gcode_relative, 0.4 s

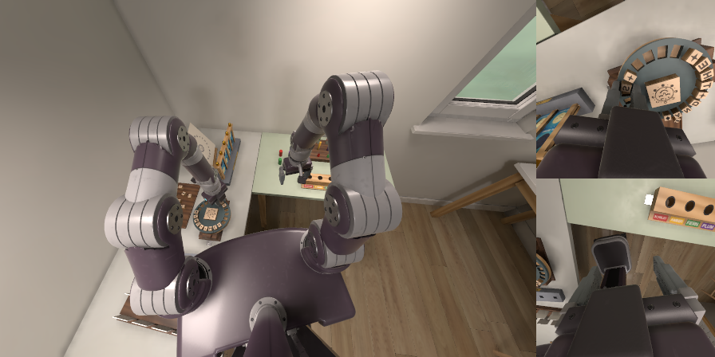R 358 -208 1008, 0 0 -100, 0 -100 0, 94. L 385 121 885, 0 0 -100, -64 77 0, 23. Base. Camera 9 -16 1645, 50 -12 -86, -23 -97 0

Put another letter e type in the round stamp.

T2 G91 G1 X28.0 Y38.8 Z25.3 A0.0 B-0.1 C22.8 S27.0
